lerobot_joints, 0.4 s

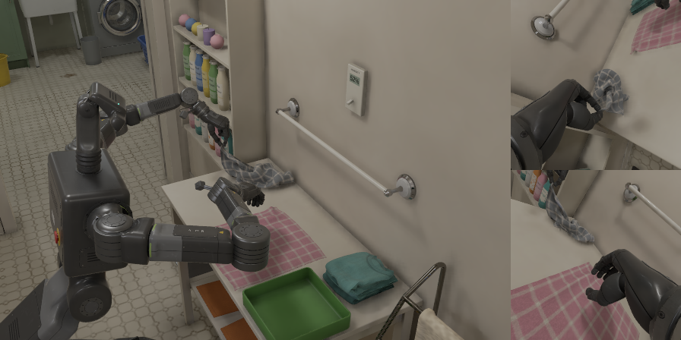R joints 94 30 -94 114 34 -55 67, 524 30 841, 25 17 -95, 78 54 30, 30, tips 16 24 124, 21 69 126, 4 70 126, -13 70 122, -28 72 109. L joints 87 64 -70 67 113 -62 -49, 606 429 877, 13 -8 -99, -72 68 -15, 0, tips 15 -40 123, 16 -54 124, 6 -45 63, -10 -43 56, -22 -42 51. Torso joints 182. Base. Camera -72 -1310 1841, 37 78 -50, 90 -44 -2
{"right_j1.pos": 93.5, "right_j2.pos": 30.3, "right_j3.pos": -94.0, "right_j4.pos": 113.7, "right_j5.pos": 33.5, "right_j6.pos": -54.8, "right_j7.pos": 67.2, "right_grip.pos": 31, "right_thumb_x.pos": 15.6, "right_thumb_y.pos": 24.4, "right_thumb_z.pos": 124.4, "right_index_x.pos": 21.0, "right_index_y.pos": 69.1, "right_index_z.pos": 125.5, "right_middle_x.pos": 3.9, "right_middle_y.pos": 69.7, "right_middle_z.pos": 125.7, "right_ring_x.pos": -12.6, "right_ring_y.pos": 69.7, "right_ring_z.pos": 121.7, "right_little_x.pos": -28.0, "right_little_y.pos": 72.4, "right_little_z.pos": 109.0, "left_j1.pos": 87.2, "left_j2.pos": 64.5, "left_j3.pos": -69.8, "left_j4.pos": 66.8, "left_j5.pos": 113.1, "left_j6.pos": -62.3, "left_j7.pos": -49.3, "left_grip.pos": 0, "left_thumb_x.pos": 15.4, "left_thumb_y.pos": -39.9, "left_thumb_z.pos": 123.0, "left_index_x.pos": 16.4, "left_index_y.pos": -54.3, "left_index_z.pos": 124.2, "left_middle_x.pos": 6.4, "left_middle_y.pos": -45.4, "left_middle_z.pos": 62.7, "left_ring_x.pos": -9.6, "left_ring_y.pos": -42.7, "left_ring_z.pos": 55.9, "left_little_x.pos": -21.7, "left_little_y.pos": -41.7, "left_little_z.pos": 50.9, "t1.pos": 182.4, "forward.pos": 0.0, "left.pos": 0.0, "turn_left.pos": 0.0}

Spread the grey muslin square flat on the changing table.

{"right_j1.pos": 93.5, "right_j2.pos": 30.3, "right_j3.pos": -94.0, "right_j4.pos": 113.6, "right_j5.pos": 33.5, "right_j6.pos": -54.8, "right_j7.pos": 67.2, "right_grip.pos": 31, "right_thumb_x.pos": 15.5, "right_thumb_y.pos": 24.5, "right_thumb_z.pos": 124.4, "right_index_x.pos": 21.0, "right_index_y.pos": 69.3, "right_index_z.pos": 125.6, "right_middle_x.pos": 3.9, "right_middle_y.pos": 70.1, "right_middle_z.pos": 125.7, "right_ring_x.pos": -12.6, "right_ring_y.pos": 69.7, "right_ring_z.pos": 121.7, "right_little_x.pos": -27.9, "right_little_y.pos": 71.8, "right_little_z.pos": 109.0, "left_j1.pos": 88.2, "left_j2.pos": 66.0, "left_j3.pos": -69.9, "left_j4.pos": 68.5, "left_j5.pos": 111.9, "left_j6.pos": -62.6, "left_j7.pos": -43.8, "left_grip.pos": 0, "left_thumb_x.pos": 18.5, "left_thumb_y.pos": -65.6, "left_thumb_z.pos": 110.7, "left_index_x.pos": 21.3, "left_index_y.pos": -28.8, "left_index_z.pos": 110.7, "left_middle_x.pos": 6.4, "left_middle_y.pos": -45.4, "left_middle_z.pos": 62.5, "left_ring_x.pos": -9.7, "left_ring_y.pos": -43.0, "left_ring_z.pos": 55.8, "left_little_x.pos": -21.3, "left_little_y.pos": -41.7, "left_little_z.pos": 50.9, "t1.pos": 182.4, "forward.pos": 0.1, "left.pos": 0.2, "turn_left.pos": 0.0}
